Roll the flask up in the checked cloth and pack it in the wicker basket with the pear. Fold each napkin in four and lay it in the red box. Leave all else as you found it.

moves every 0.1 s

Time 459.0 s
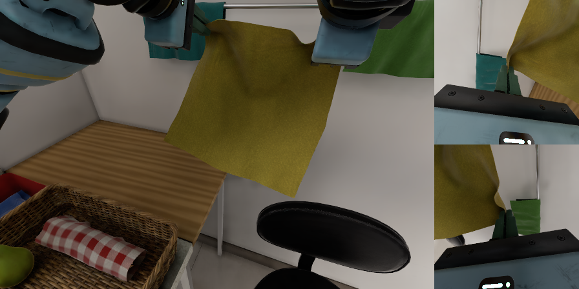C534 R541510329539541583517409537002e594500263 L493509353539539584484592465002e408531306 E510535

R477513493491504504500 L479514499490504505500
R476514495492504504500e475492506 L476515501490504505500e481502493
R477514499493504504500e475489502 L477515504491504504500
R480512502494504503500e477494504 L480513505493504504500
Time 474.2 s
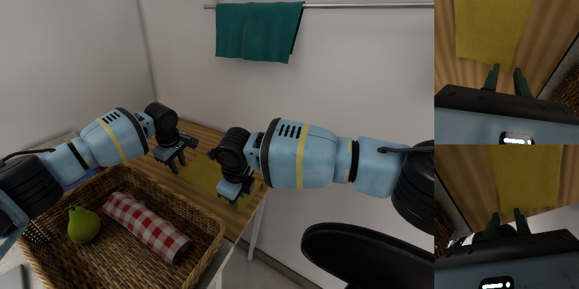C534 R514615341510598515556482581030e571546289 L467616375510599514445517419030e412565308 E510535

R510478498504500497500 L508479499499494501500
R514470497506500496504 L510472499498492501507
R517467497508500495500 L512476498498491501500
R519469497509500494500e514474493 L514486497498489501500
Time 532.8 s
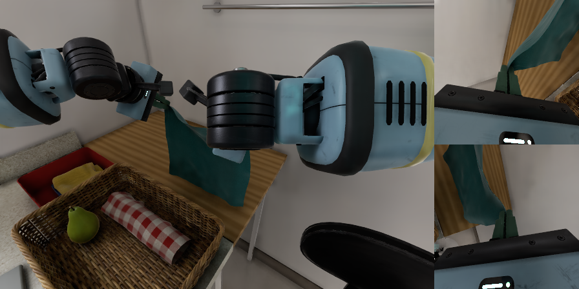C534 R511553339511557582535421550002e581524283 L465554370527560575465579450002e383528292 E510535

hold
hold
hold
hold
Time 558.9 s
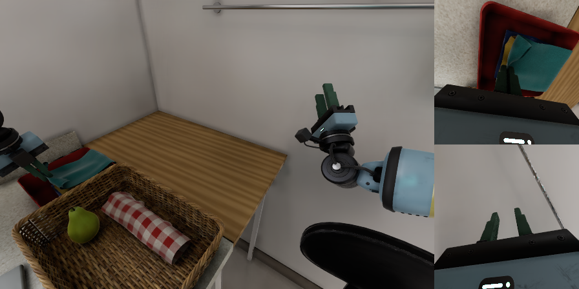C534 R570543373503447585498415447033e613546270 L375602351512598517555480581003e359545265 E510535

L493499490498500501500
L493498490
L494498491498500501500
L494497492
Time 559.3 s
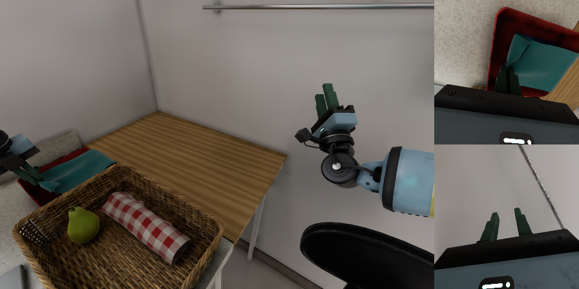C534 R570543373503447585498415447033e613546270 L373601347511598515556482581003e358546262 E510535

L495494493499500501500
L495491493498500501500
L497489495498500502500
L498489497498500502500
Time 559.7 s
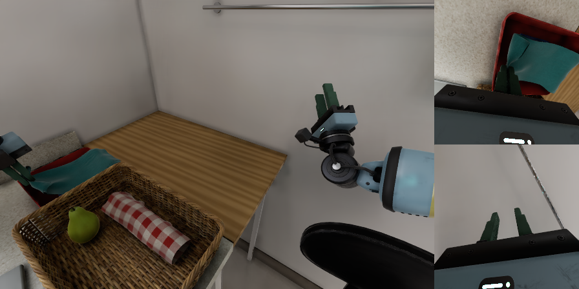C534 R570543373503447585498415447033e613546270 L370598344508599512556485582003e357546260 E510535

L499489498497500501500
L499489498497500501500
L499489499497500502500
L499490499497500503500e502493505
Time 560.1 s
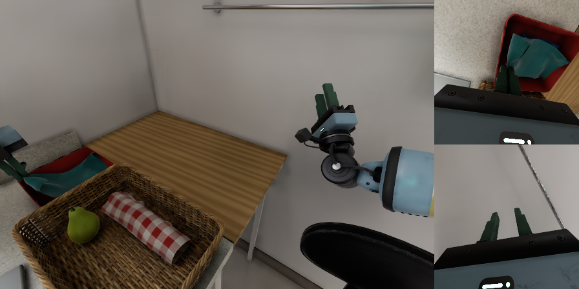C534 R570543373503447585498415447033e613546270 L370593343506599508556490582003e358545262 E510535

L499492499498500502500e501494504
L500495500498500501500e501496503
Le501498502
hold
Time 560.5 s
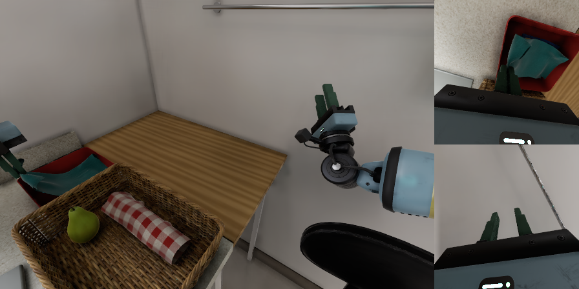C534 R570544373503447585498415447033e613546270 L370590343504600505557493582003e358543263 E510535

hold
L500500500500500500500
L500500500
hold
L499499499
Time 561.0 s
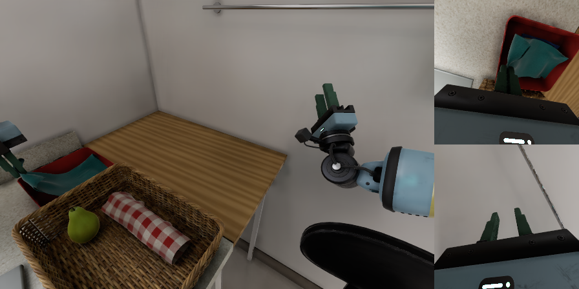C534 R570543373503447585498415447033e613546270 L370590343504600506557493582003e358543263 E510535

L499498499
L500496499499500501500
L500494499
L499493500498500501500
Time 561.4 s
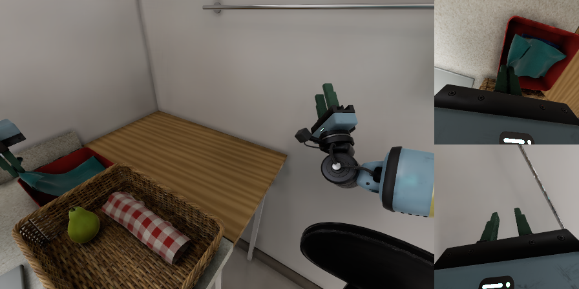C534 R570543373503447585498415447033e613546270 L369589342503600505557494582003e359542263 E510535

L499493499
L500495499499500501500
L500497499
hold
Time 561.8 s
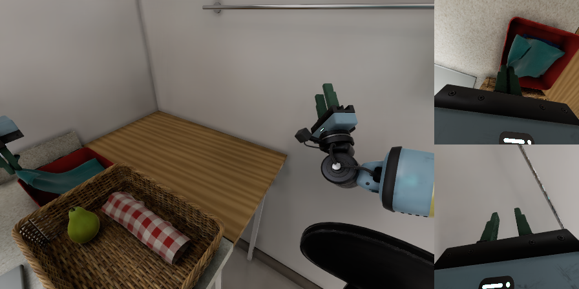C534 R570543373503447585498415447033e613546270 L369586342502600503557496582003e359542264 E510535

hold
hold
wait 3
L501501502
L502502504499500500500
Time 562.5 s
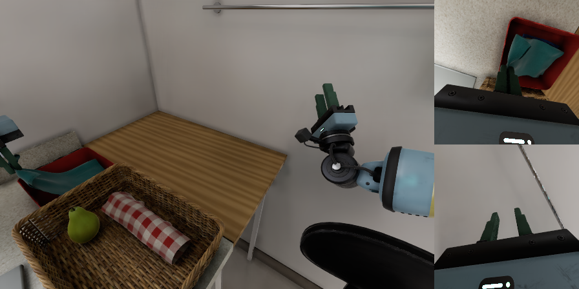C534 R570543373503447585498415447033e613547270 L369586342502600503557496582003e359541265 E510535

L504504506498500501500
L507506508
L508506510499500501500
L508506511499500501500
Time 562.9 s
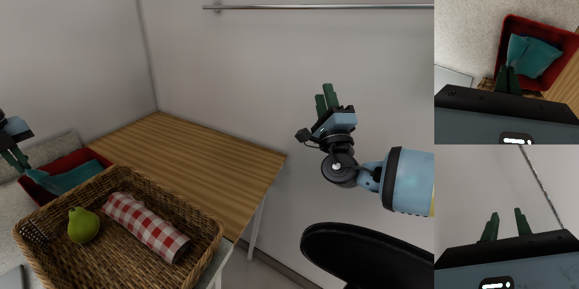C534 R570543373503447585498415447033e613546270 L372589346501600501557499582003e362540269 E510535

L508507511
L508507511
L508507510
L508507510
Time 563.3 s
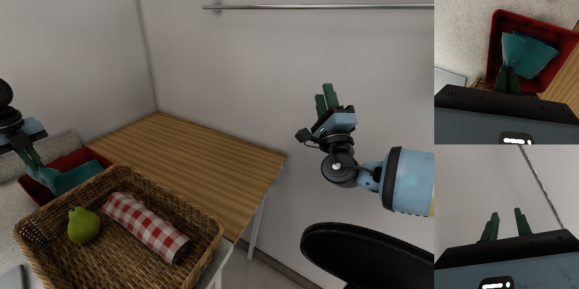C534 R570543373503447585498415447033e613546270 L375592350500600500557500582003e364540274 E510535

L509507511
L509507510
L509507510501501499500
L509508510502501499500
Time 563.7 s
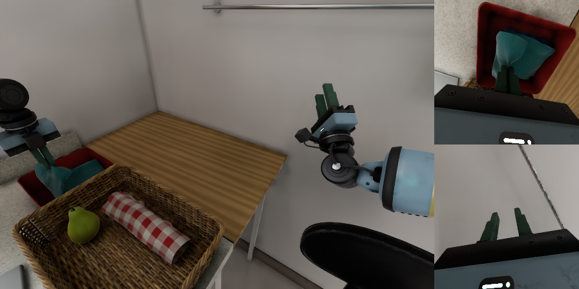C534 R570543373503447585498415447033e613546270 L379595355501600501557499582003e367540278 E510535

L509508511502501499500e506497508
L508507511
L508507510502501499500
L509508510502501498500
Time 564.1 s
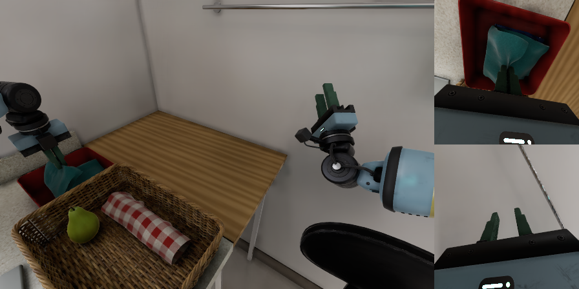C534 R570543373503447585498415447033e613546270 L383598359502600503558496581003e370539281 E510535

L509508510503500498500
L509508511504500498500
L509508510504501497500
L508507509503501497500
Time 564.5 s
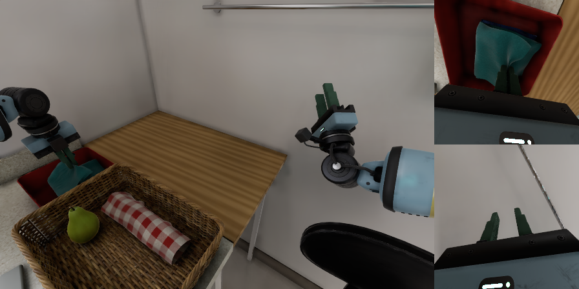C534 R570543373503447585498415447033e613546270 L387601364505600508559491580003e372541283 E510535

L505505507503500498500
L503503505502500499500
L502502502
hold
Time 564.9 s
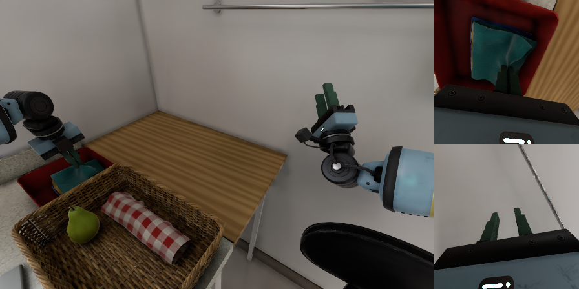C534 R570543373503447585498415447033e613546270 L389604366508599511559486580003e372541284 E510535

L500500500
hold
hold
hold
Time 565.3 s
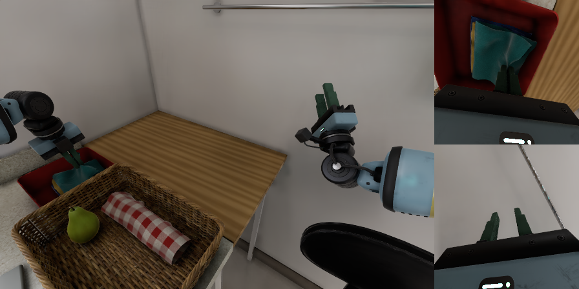C534 R570543373503447585498415447033e613546270 L389604366508599511559486580003e372541284 E510535

hold
L501501501
L502502502
L503504503
L504505504
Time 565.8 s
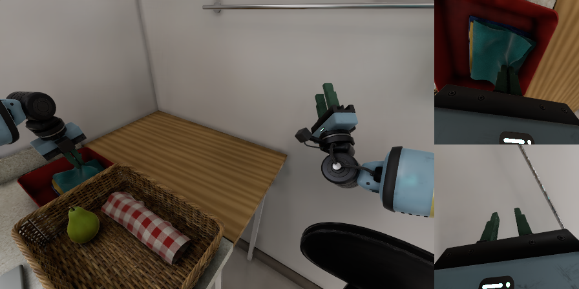C534 R570543373503447585498415447033e613546270 L390605367508599511559486580003e373542285 E510535

L505506505
L504506505499500500500
L503507504499500501500
L504507503499500501500
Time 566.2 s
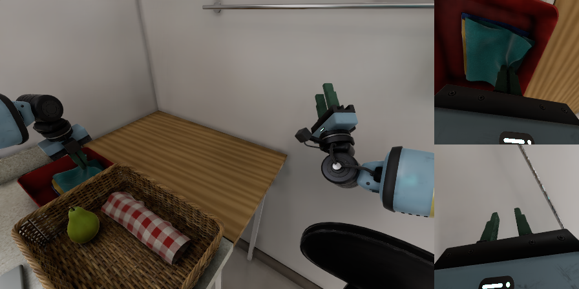C534 R570543373503447585498415447033e613546270 L392607369508599510559487580003e375543288 E510535

L503508503498500502500
L502508502497500502500
L502509502496500502500
L501508502496500503500
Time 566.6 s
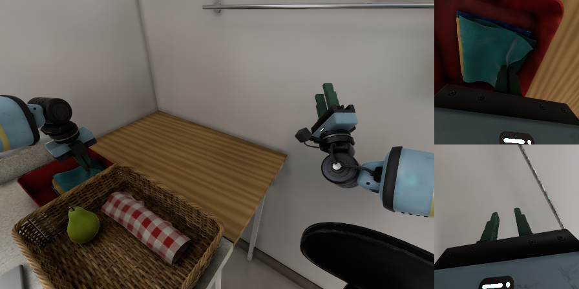C534 R570543373503447585498415447033e613546270 L393610370505600507559492580003e379544291 E510535

L501506501
L500504500498500502500
L500502500499500501500
hold
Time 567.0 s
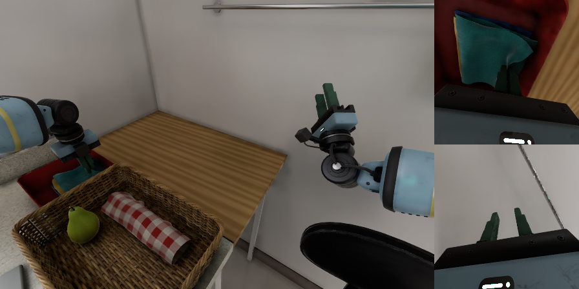C534 R570543373503447585498415447033e613546270 L393613370502600503560497580003e381544294 E510535

hold
L500500500499500500510
L500502500498500501517
L501503501
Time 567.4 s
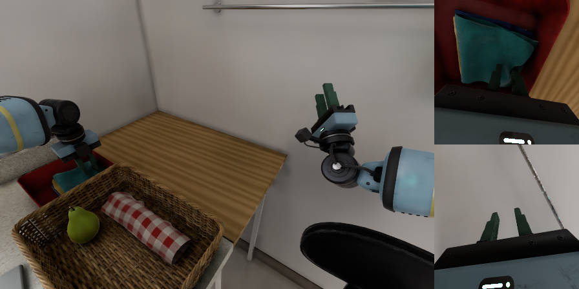C534 R570543373503447585498415447033e613546270 L393614370501600501560498580020e382545294 E510535

L501503502498500501500
L501503502499500501500
L502503502
L502502503
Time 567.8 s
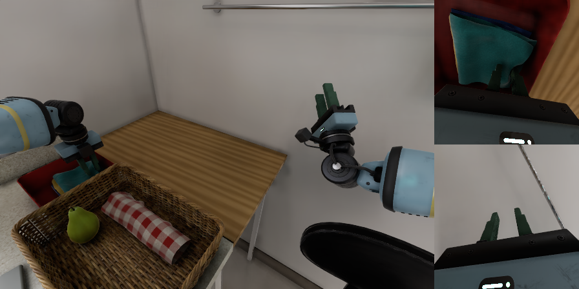C534 R570543373503447585498415447033e613546270 L394615371500600500560500580020e384545296 E510535

L503501504
L503500505
L503498504
L502495503
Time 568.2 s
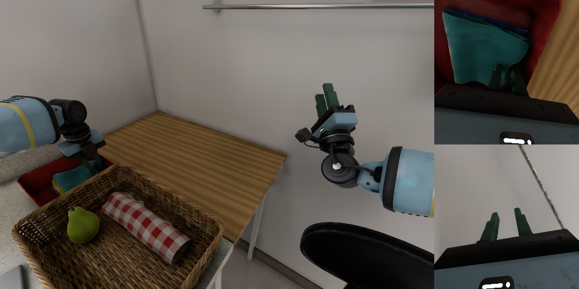C534 R570543373503447585498415447033e613546270 L395614373500600500560500580020e386546297 E510535

L501491502
L501486501e502490502
L500481500
L499475499
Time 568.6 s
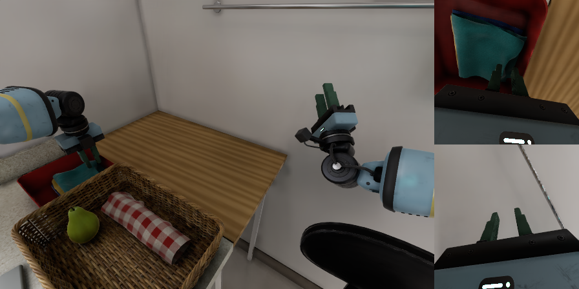C534 R570543373503447585498415447033e613546270 L395607373500600500560500580020e387542297 E510535

L498470497
L498467495
L498468494
L499480496
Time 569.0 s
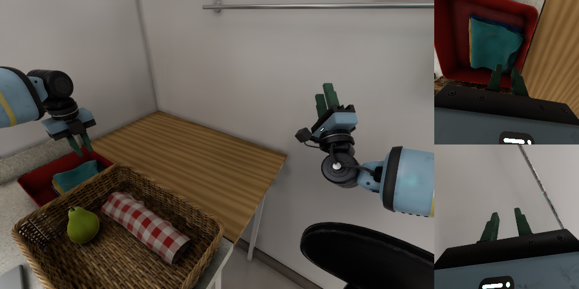C534 R570543373503447585498415447033e613546270 L394594372500600501560499580020e384537295 E510535

L500493499
hold
hold
L501495497500502501500
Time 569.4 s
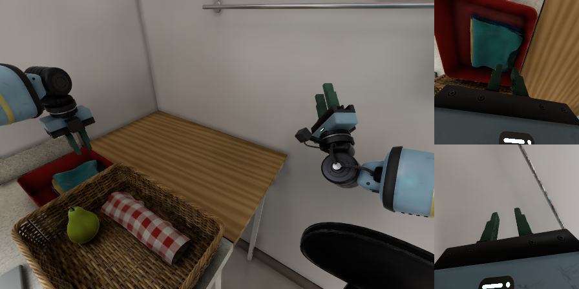C534 R570543373503447585498415447033e613546269 L395593371500600500560500580020e384536295 E510535

L502487493501504502500
L503476489503506502500
L504466484504509503503e484484482
L505462482504510504500e485483481
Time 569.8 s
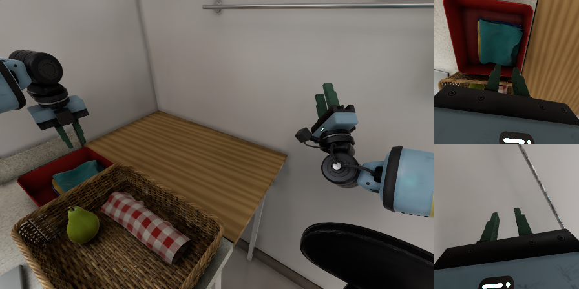C534 R570543373503447585498415447033e613546270 L396581366496600505569499573023e379532289 E510535

L506462482504511505500e488487483
L506467484504511505500e490490486
L506474486504511504503e491492487
L508479491504511504500
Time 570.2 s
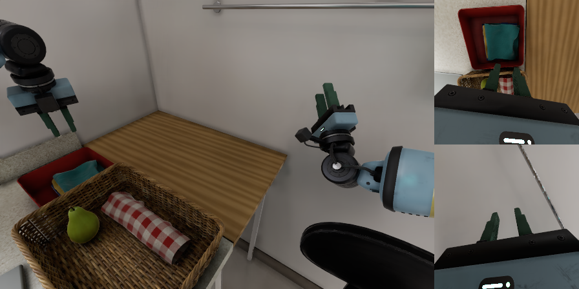C534 R570543373503447585498415447033e613547270 L399567359491599514580499560026e374527282 E510535

L509487493504512505500
L509492495504512505500
L509491496504512505500
L509492496504512506500
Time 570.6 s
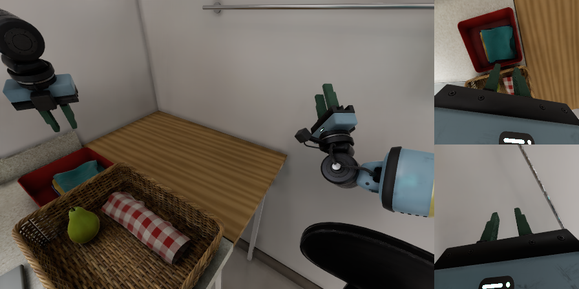C534 R570543373503447585498415447033e613547270 L403563357486597522590503544026e372526280 E510535

L509493496505513506500
L509493497505513505500
L508492497505514505500
L508493498505514506500
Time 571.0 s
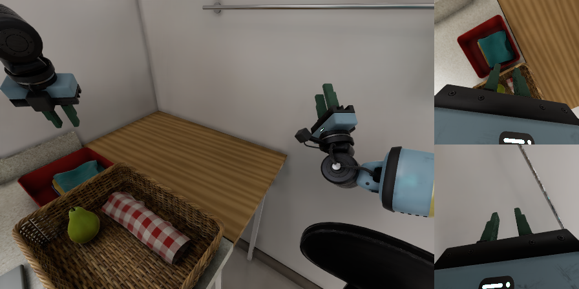C534 R570543373503447585498415447033e613547270 L407560356484593533597508525026e371526278 E510535

L509493498505514506500
L509493499505514506500e497497494
L509493499505514507500
L509494499505515507500
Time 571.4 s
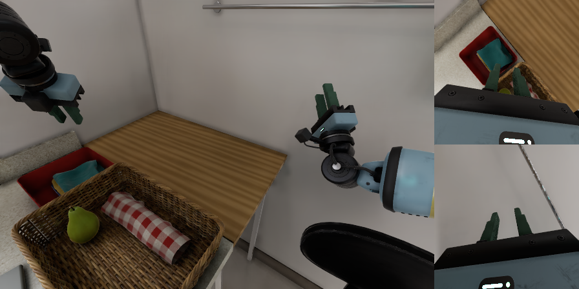C534 R570543373503447585498415447033e613546270 L411556355483588544598517505026e369525275 E510535

L509493499506515506500
L508494500506515506500
L508494500505515507503
L509494500505515507500
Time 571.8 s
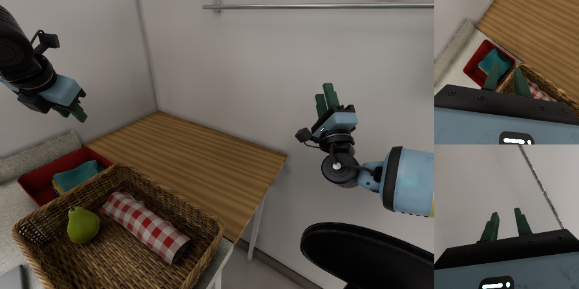C534 R570543373503447585498415447033e613546270 L414554355486583555595527483029e368526273 E510535

L510494500505515506500
L510495500506515506500
L509495501506515507500
L509495501505515507500
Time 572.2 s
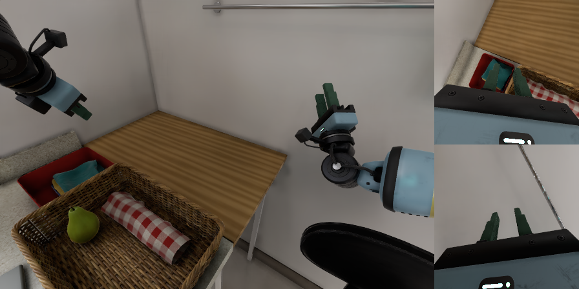C534 R570543373503447585498415447033e613546270 L419551355492576564585539465029e366528272 E510535

L510495501505514507500
L510495501506514507500
L510496501505515507500
L510496501505515507500
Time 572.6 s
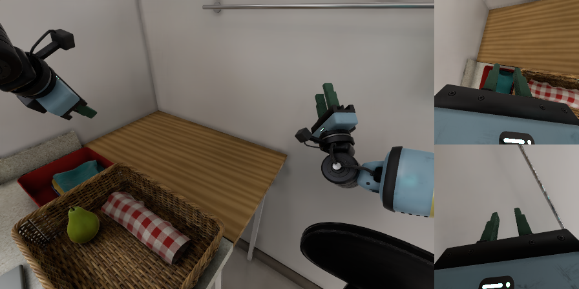C534 R570543373503447585498415447033e613546270 L423549355499570571571550451029e365529270 E510535

L510496501505514507500
L511496501505513506500
L511496501505513506500
L511496501505513507500
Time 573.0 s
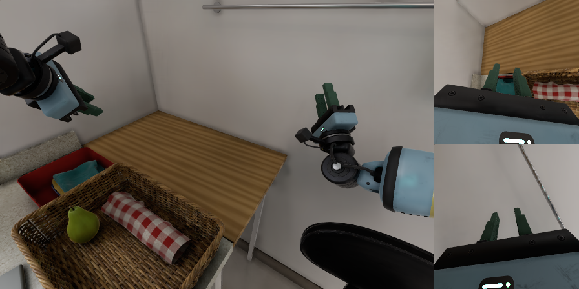C534 R570543373503447585498415447033e613546270 L428548356507565576554561442029e364531269 E510535

L511496501505513507500
L511497501505513507500
L511497501505512507500
L511497501505511507500
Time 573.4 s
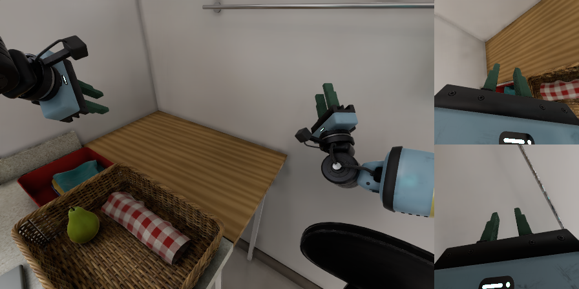C534 R570543373503447585498415447033e613546270 L432546356515561578538569439029e363531269 E510535

L512498501504511507500
L512498501504511506500
L512498501504510506500
L512498500505509507500
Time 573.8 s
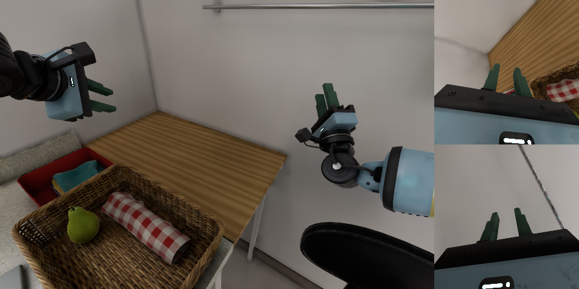C534 R570543373503447585498415447033e613546270 L438545356522557579518577439029e364531270 E510535

L513498500505508507500
L513498501504508506500
L513498501504507506503
L513499501504506506500
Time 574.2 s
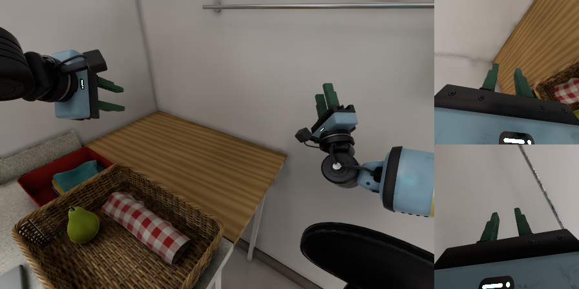C534 R570543373503447585498415447033e613546270 L444544357526554580504582443032e365530272 E510535

L513499501504506506500
L513499501504505506500
L514499501504504506500e507490506
L514499500503503506500e509488507
